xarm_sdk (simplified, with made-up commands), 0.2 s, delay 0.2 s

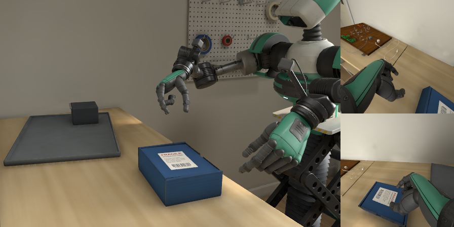R 647 37 194, 7 64 -77, 99 -11 -1, 28, tips 15 18 124, 15 77 125, 7 43 75, -10 40 66, -21 39 59. L 670 369 164, 40 -60 -69, -71 -68 18, 28, tips 15 -17 124, 15 -76 125, 7 -44 74, -10 -40 66, -22 -39 60. Base. Camera 1112 844 430, -47 -85 -26, -88 48 1
right.set_servo_cartesian([647.3, 36.9, 193.6, -179.6, -39.9, 83.5])
right.set_gripper_position(245)
right.move_thumb(15.0, 17.5, 124.0)
right.move_index(15.1, 76.9, 125.0)
right.move_middle(6.6, 43.4, 74.6)
right.move_ring(-9.6, 40.4, 65.8)
right.move_little(-20.9, 38.9, 59.2)
left.set_servo_cartesian([669.6, 369.0, 163.7, 165.7, -44.3, -36.1])
left.set_gripper_position(248)
left.move_thumb(14.9, -16.9, 124.2)
left.move_index(15.0, -76.1, 125.3)
left.move_middle(6.5, -43.7, 73.9)
left.move_ring(-10.0, -40.0, 65.9)
left.move_little(-21.5, -38.6, 59.9)
base.move(0.0, 0.0, 0.0)

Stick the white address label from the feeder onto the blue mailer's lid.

finish()
